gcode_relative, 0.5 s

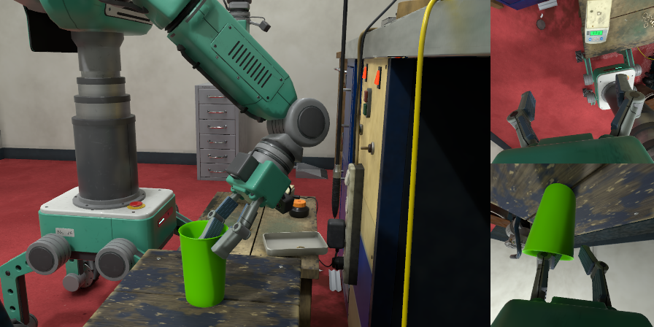R 431 -543 530, -49 -50 -72, 68 -73 5, 26. L 332 236 756, 0 0 -100, 0 -100 0, 116. Camera 561 -1088 779, -15 96 -23, 99 16 0

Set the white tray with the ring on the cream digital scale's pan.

T1 G91 G1 X8.0 Y12.2 Z41.0 A0.3 B-1.0 C-0.2 S30.0
T2 G91 G1 X0.1 Y0.0 Z0.0
